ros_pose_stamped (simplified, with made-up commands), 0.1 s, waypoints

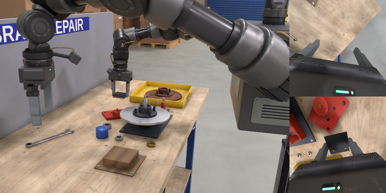R 641 -447 85, 0 -1 -100, 100 -10 0, 63. L 620 312 271, 0 0 -100, -27 96 0, 110. Base. Camera 234 946 544, 19 -93 -31, -98 -21 3
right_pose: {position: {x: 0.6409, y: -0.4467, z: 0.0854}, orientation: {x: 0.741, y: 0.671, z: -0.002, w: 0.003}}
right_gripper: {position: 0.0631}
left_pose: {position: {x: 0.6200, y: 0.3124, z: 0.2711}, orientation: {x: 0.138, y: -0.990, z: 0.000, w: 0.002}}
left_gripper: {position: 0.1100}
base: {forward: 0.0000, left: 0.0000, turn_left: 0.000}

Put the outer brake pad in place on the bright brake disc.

right_pose: {position: {x: 0.5606, y: -0.4030, z: 0.1321}, orientation: {x: 0.739, y: 0.674, z: -0.001, w: 0.000}}
right_gripper: {position: 0.0531}
left_pose: {position: {x: 0.6198, y: 0.3126, z: 0.2709}, orientation: {x: 0.138, y: -0.990, z: 0.002, w: 0.000}}
base: {forward: 0.0002, left: 0.0000, turn_left: 0.000}
